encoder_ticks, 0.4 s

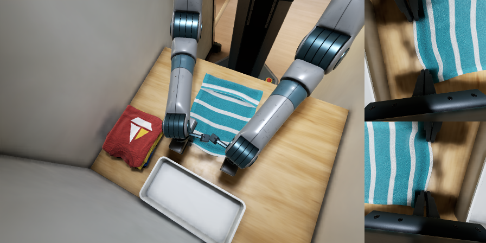R joints 31 0 -15 60 11 -93 -68, 637 -146 17, -6 5 -100, 99 -15 -6, 7. L joints 40 -8 -27 43 15 -85 -75, 653 28 16, -7 -4 -100, -99 15 6, 2. Torso joints 920. Camera 789 -23 812, -27 -21 -94, -31 94 -12
2402,2045,1880,2736,2169,989,1272,7,2502,1960,1745,2542,2220,1078,1192,2,920

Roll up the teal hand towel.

2338,2057,1866,2861,2142,1001,1293,7,2429,1991,1730,2708,2195,1062,1220,0,920
